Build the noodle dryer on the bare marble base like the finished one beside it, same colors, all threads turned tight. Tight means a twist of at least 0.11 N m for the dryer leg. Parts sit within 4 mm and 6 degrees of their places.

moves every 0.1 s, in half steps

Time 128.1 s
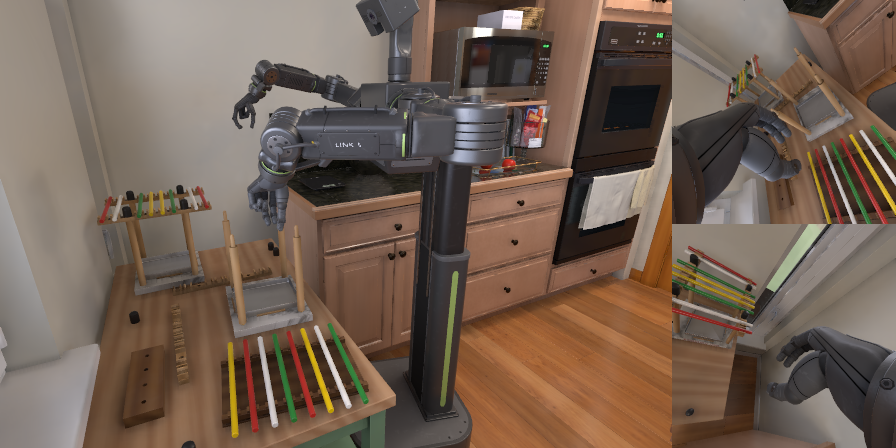C521 R416536602503600500400503503031t513517604i520561605m505561605r491534555l482533550e498506647 L469565427500600494557495418032t513483604i520438605m506439605r492466555l482467550e553520398

R504524405499420493500 L506500581492416491500
R502530407499416493500e466484479 L503508578494412490500
R502530412502414493500e462478474 L504510576495412488500
R503530416502414493500 L504512570498412488500
R504530418503416495500 L504512567498412488500
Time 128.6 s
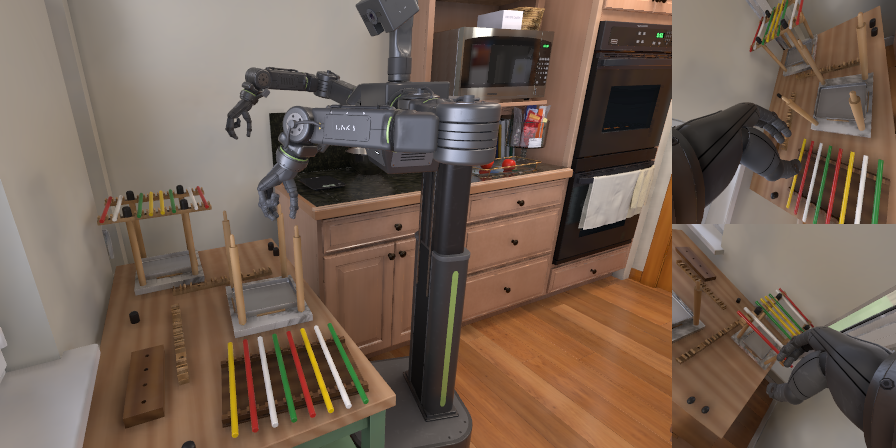C521 R416541585507600505415509449032t513517604i520562605m505562605r491534555l482533550e490502642 L470567442512599492592486463032t513483604i520438605m506439605r492466555l482467550e550520398

R504530421503416495500 L505512564501412489500
R503530424503416495500 L503512566501412489500e403498506
R504528431505420496500e462496467 L505514564504418489500e398480516
R505526435505426496500 L505512561504424489500e397448521
R505524438506426498500 L506514560507424489500e395418537
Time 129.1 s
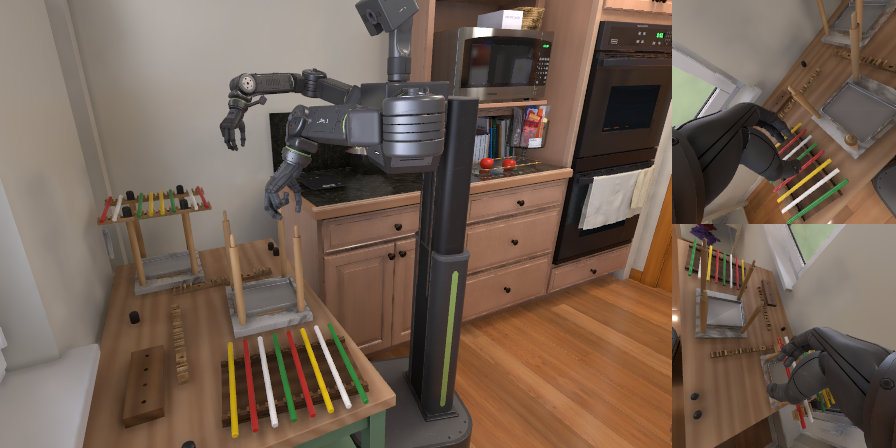C521 R416548569506599513460514410032t513517604i520562605m505562605r491534555l482533550e478500633 L471570457523597505594477524032t513483604i520438605m506439605r492466555l482467550e530517400

R505524435506422498500 L508516562507420489500e391404548
R507528431507418499500 L507524564507416489500e387412562
R507528428507416499500 L507534567509418489500e389424573
R506528427507416502500 L506542560509430492500e405444573
R506528427505416503500e448508413 L508546543507448496500e428462561
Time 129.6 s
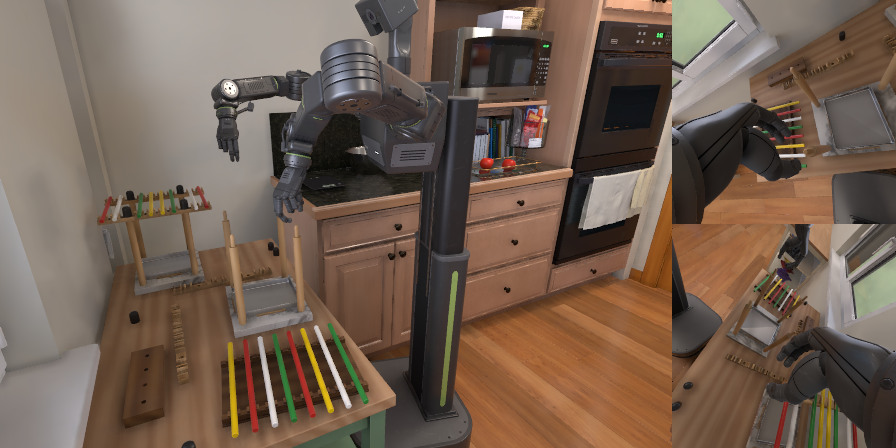C521 R417554554497598520519520404032t513517604i520562605m505562605r491534555l482533550e465502618 L472576471522595524563468570032t513483604i520438605m506439605r492466555l482467550e507499413

R509530427505416503500e454496405 L508538525504468499500e454482542
R509528427507416505500e460486397
R510530426507416505500e466484392
R508530425506416508500e471488388 L503500500
R506532424504416507500e477498389
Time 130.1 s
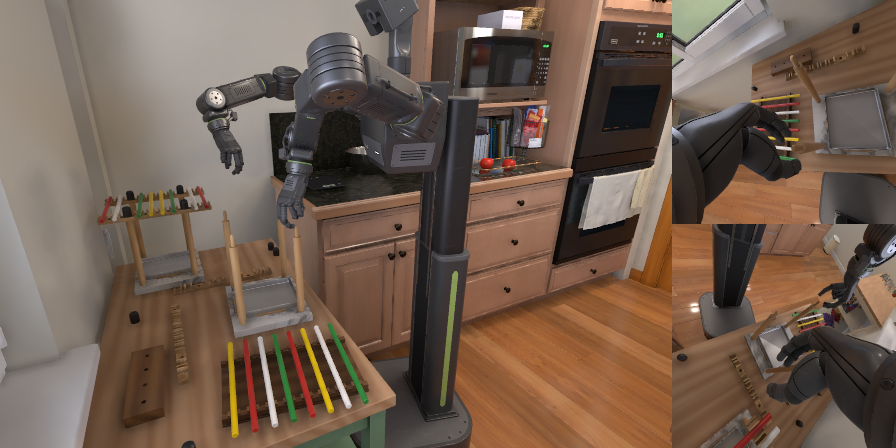C521 R417562536480597517576526440032t513517604i520562605m505562605r491534555l482533550e457500596 L472581474519594528553466578032t513483604i520438605m506439605r492466555l482467550e501496418

R506536424504416507500e484500385
R507540421502416509500e491500382
R508544417502416509500e499502375
R507548415501416510500e506510377
R507554415499420508500e510524382
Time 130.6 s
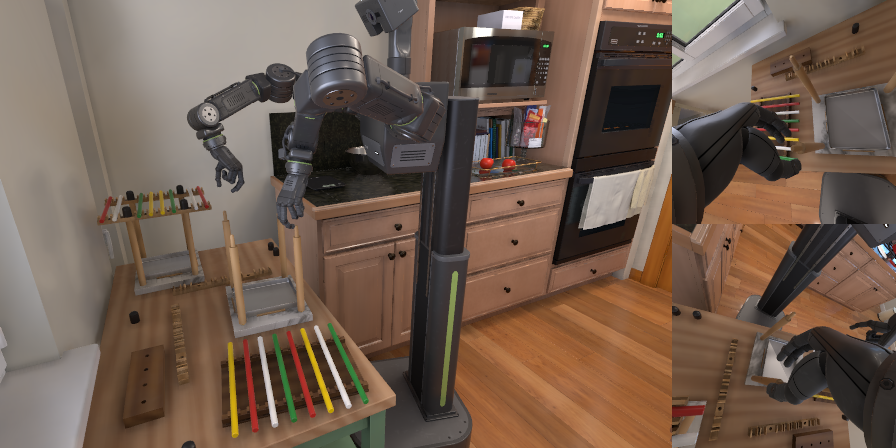C521 R418571518468595501595532497032t513517604i520562605m505562605r491534555l482533550e455500570 L472581474519594528553466578032t513483604i520438605m506439605r492466555l482467550e501497418

R506556427498436507500e509536403
R504554446500458506500e505546428
R503542469500478503500
R502524487
R503508497498498501500
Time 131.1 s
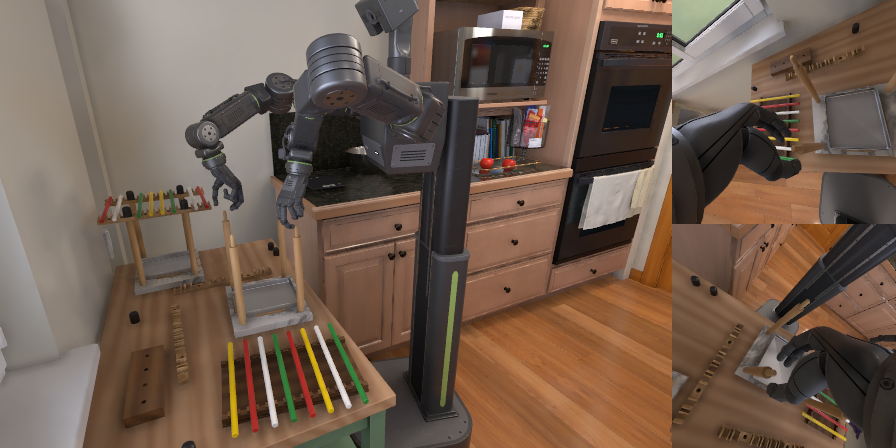C521 R418581507467594493592534521032t513517604i520562605m505562605r491534555l482533550e456507556 L472581474519594528553466578032t513483604i520438605m506439605r492466555l482467550e501497418

hold
hold
hold
hold
R502500506
R504500507
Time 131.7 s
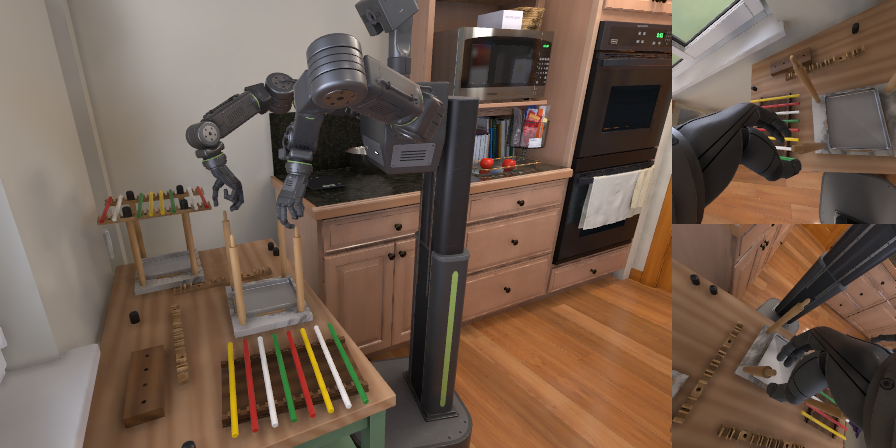C521 R418581507467594492592534521032t513517604i520562605m505562605r491534555l482533550e456507556 L472581474519594528553466578032t513483604i520438605m506439605r492466555l482467550e501497418

hold
hold
hold
R503516500t500502500i500498500m500498500 L503516503t500498501i500502500m500502500
R503534500t500505500e494540500 L504534502t500498500i500501500
R503552500t501517497i499493499m500493498r500500498l501500499e494556502 L504552502t500493499i499504500m499504499r500500498l500500499
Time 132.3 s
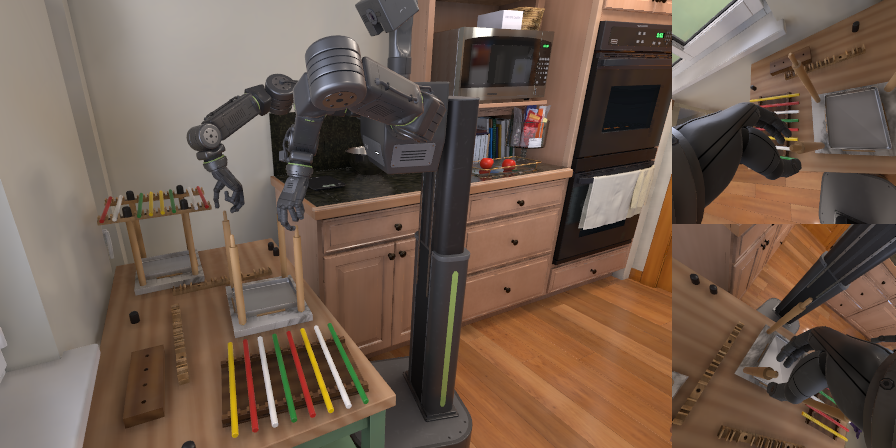C521 R418583508467594492592534521029t513519604i520560605m505560605r491534555l482533550e456509556 L473583474519594528553466578030t513482604i520439605m506440605r492466555l482467550e500498418

R503558503t500503500i500499500m500499500r500499500l501500500e493560501 L503560500t500499500i499500500m500501500r500499500l501500500
R503558503t500496501r500500501e496558498 L501558502t500494499i500503499m500503499r500500499l501500499
R504548502t499492501r500500501l500500501e497550497 L501550502t500502500i501500500m500499500r500500501l501500500
R504532502 L503532503500500500500
Lt500503501i500499501l500500501
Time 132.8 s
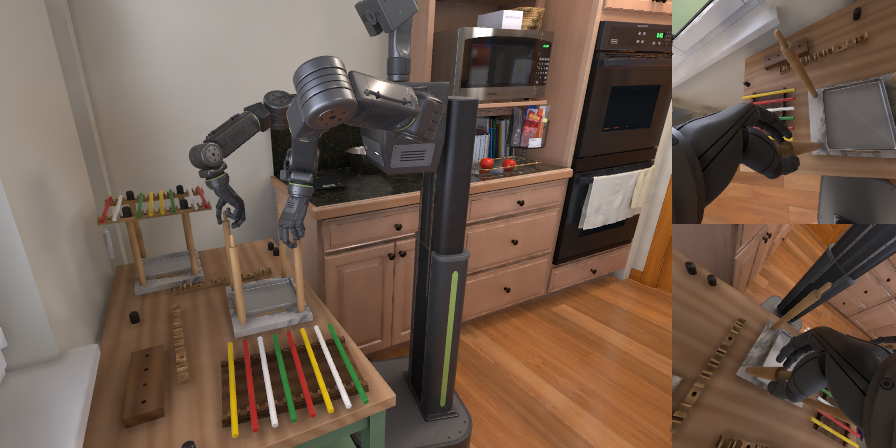C521 R418595507467594492592534521027t513519604i520559605m505559605r491534555l482533550e455520557 L473595474519594528553466578026t513479604i520441605m505442605r492466555l483467550e496505420

Rt500500501
Rt500501500
Rt500501500
R503498503t500504499i500498500m500498500 Lt500497500i500504500m500502501
Rt500505500i500496500m500496500 Lt500494500i500506500m500504501
Ri500496500m500496500 Li500506500m500505500
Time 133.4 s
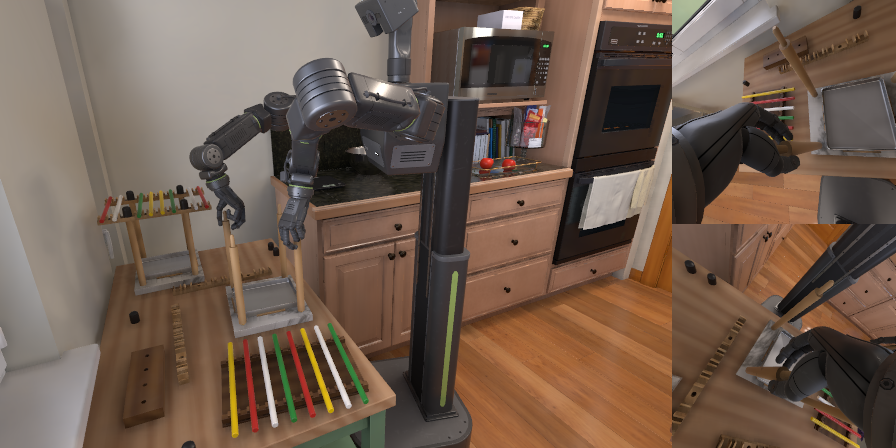C521 R418596507467594492592534521022t513522605i520556605m505556605r491534555l482533550e455520557 L473595474519594528553466578020t513477605i520445606m505444606r492466556l482467550e496506420

Rt500499500i500496500m500496500 Lt500495500i500506500m500506500
Ri500496500m500496500 Lt500501500i500502500m500506500
Ri500496500m500496500 Lm500503500
Ri500496500m500496500 Lt500492498i499505498m500502498l500500499
Ri500496500m500496500 Lt501485496i499507498m500504497r500500498l500500498
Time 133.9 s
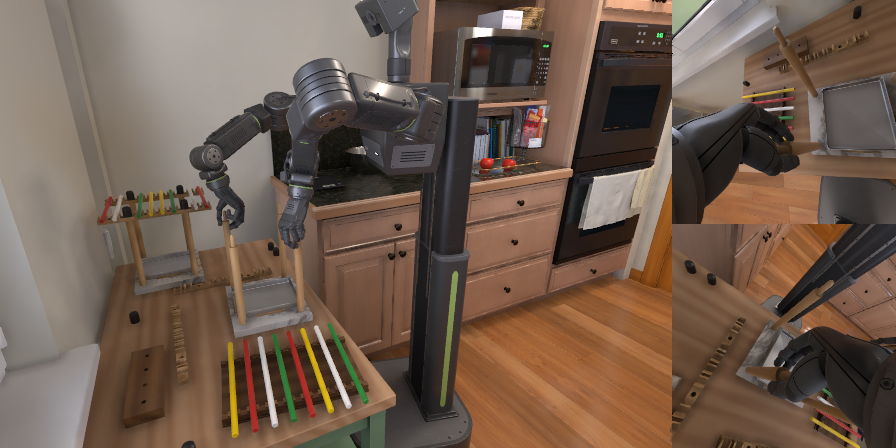C521 R418596507467594492592534521019t513520605i520551605m505551605r491534555l482533550e455520557 L473595474519594528553466578017t513477605i520447606m505447606r492466555l482467550e496506420

Ri500495500m500501500 Lt501486496
Rt500506499i500499499m500498499 Lt501489497m500505498r500500497l501500498
Rt501512498i499497499m500496498r500500498l500500498 Lm500506498l501500498
Rt501512497i499497498m500495498 Li498507498r500500498
R503498503500508500500m500494498r500500497l501500498 L501498502500508500500r500500498l500500498
R503498500500548500500l501501498 L500498503500548500500e506490498
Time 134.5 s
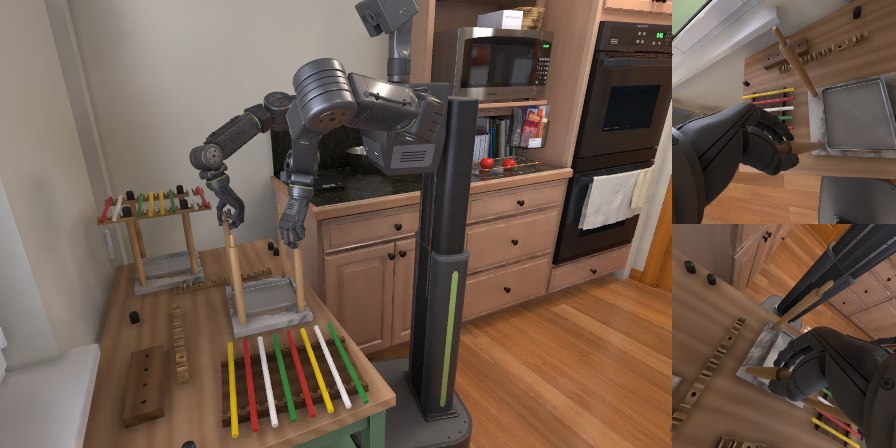C521 R418595507467594493592534520016t513522604i520550605m506552605r491534553l482533548e455520557 L473595474520594528554466577016t513475604i520447606m505447605r492466552l483467547e496506420

R503498497500594500500i499496499r500500498 L498498507500594500500i499507498r500500498l500500498e522504479
R502500496500628503500m499493497r500500498l500500498 L498498510500626500500e542538457
R500500494500640503500t501511498r500500498l500500498 L501500510500638500500t500489497r500500498l500499498e556566445
R497500497498642501500t502513497i499495499m499492497r500500498e490508547 L502500509500642500500e557562449
R496498498498644501500t502515496i499495498r500500498l500500498 L502500509500644500500t501487496i499508497m500507497r500499498e542536467
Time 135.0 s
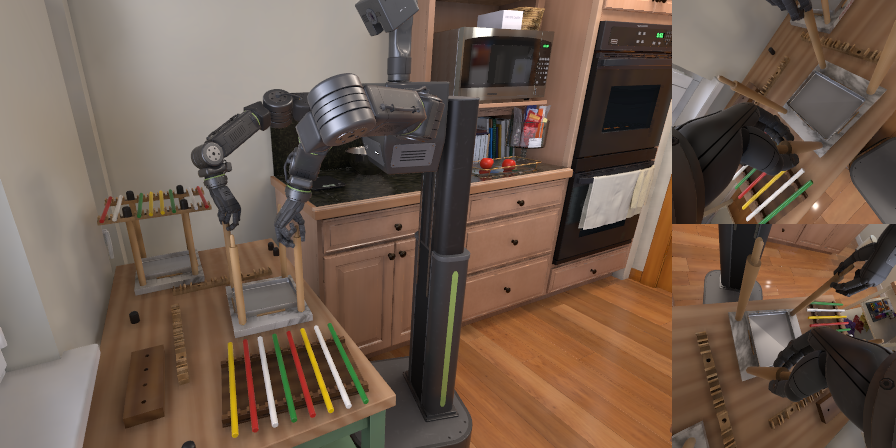C521 R418595507472594522575535444016t512522604i520549605m505552605r492534550l482534545e454519563 L472595475534594503593465510016t513475604i520447606m505446605r492466549l482466544e504513412

R494500502498644501500m500491496r500501498e493504553 L503500510500644500500t501486496m500508497l500499499e529516478
R494500502498644501500r500501498l500501498e495494544 L506500510500644500500t500485495i498509497e510500494
R493500504498642501500t503513496m500491496e495496541 L508498509500642500500i498508498r499499499e506504495
R495500507500642500500e496494532 L509498508502642499500e495504504
R496500508500642500500e498496525 L511500507500642497500r500499499e483502511
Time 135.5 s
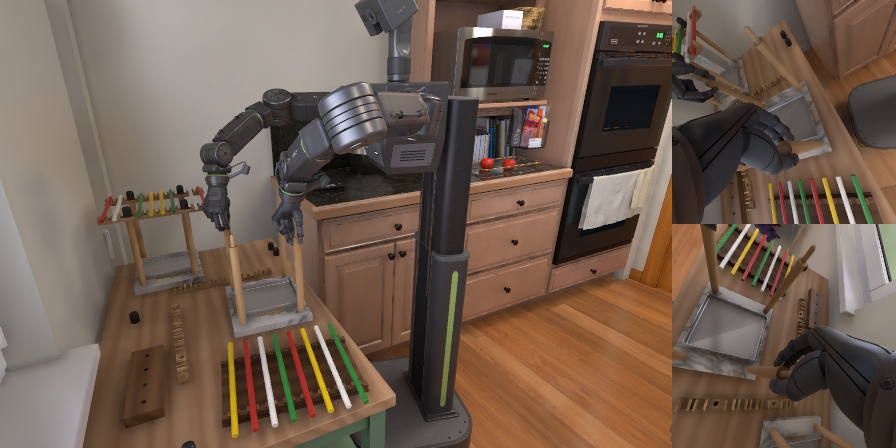C521 R418595506506594534485535407016t512523604i520550605m506553605r492535548l482535543e452518573 L472596475518594471552465422016t513475604i520447606m505446605r491465547l482465543e508515409

R498500510500644500500t502512497i499493498r500501499e499500517 L512500505500644497500e475494516
R498500510501644502500e500498506 L513500502499644498500e470494520
R499500511501644502500e502504499 L511498501500644500500e468496522
R502500512501642502500e500500484 L512500498500644500500e465500527
R503500513501642502500m499488496r500501500e502496475 L512500498499644498500
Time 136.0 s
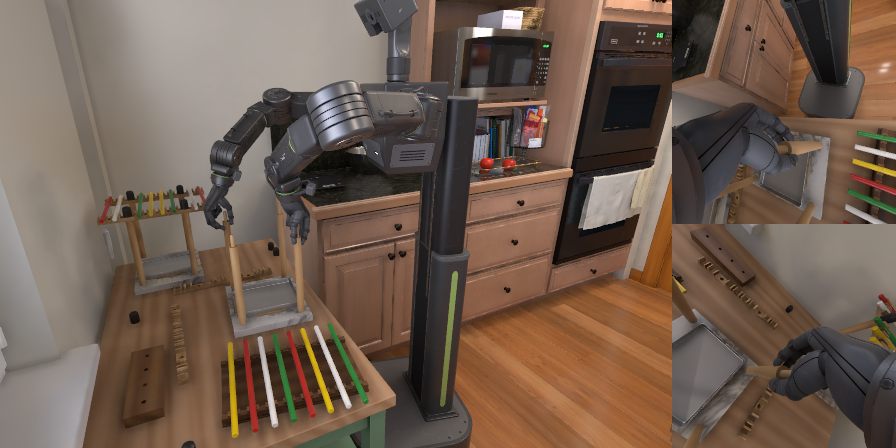C521 R417595507533594510411534470016t513524604i521550605m506554605r492536547l482535543e452517574 L473596475483594470456466417015t512475604i520448606m505446605r492464547l482465543e502514413

R506500513503644500500e503498463 L510500497497644500500t501490497i499506498m500506497
R508500512502644499500e505498459 L507498496497642500500t502489497
R510500512502644499500e507500452 L506498495498642501500m500506498e466486531
R512500511502642499500e507506452 L503498495500642500500t502487497e469484531
R513500510502642499500e509502448 L502498493500644500500t502486496
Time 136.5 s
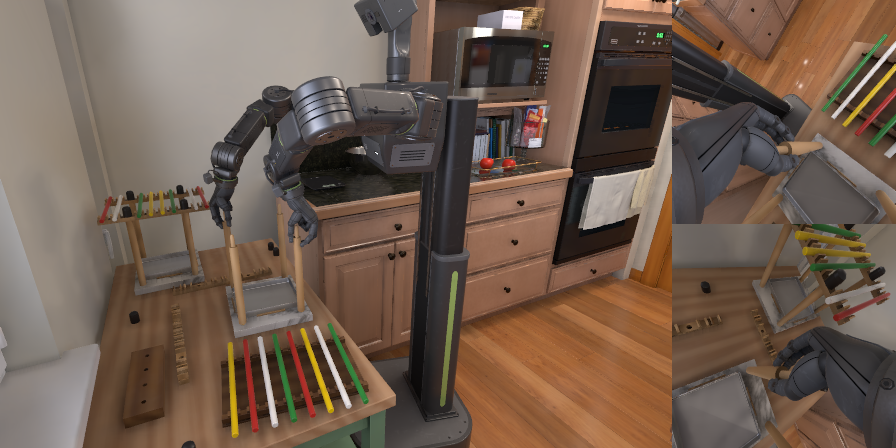C521 R417596508525594475432535564016t514523604i520550605m506552606r492536547l482535543e453516567 L473596475465594501406465500016t513476604i521449605m505447605r492464547l482465543e495512419

R514500507502642499500e510502444 L500498494498644501500t501485496i498506498m500507497e475466532
R514500504502644499500e513500444 L499498496498644501500t501484495i498507498e477462532
R514500501502636499500e512510456 L497498497498634501500
R511500501502594499500e508512469 L499498498497594500500
R508500501500548500500 L500498500498548501500m499507497
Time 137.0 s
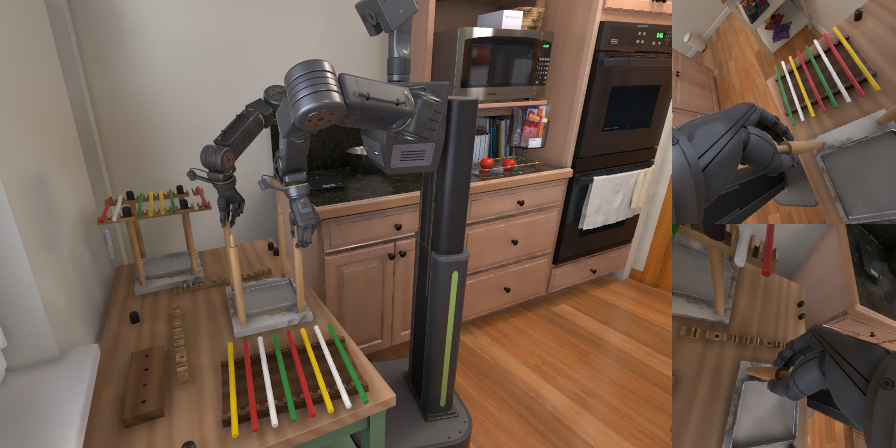C521 R418596508493594467518534592015t514522604i520549605m506551605r492536547l482535543e455516557 L473596474482594529450466580016t513476604i520448606m506447605r492464547l482465543e491505424

hold
hold
Rt500514496i499496498m499492496
R504498502499498498500t500511497i499497499m499494497 Lt500488497i499506498m500506498
R504498502499494498500t500504499i500499500m500498499 L504498502500496500500t500496499i500502499m500502499
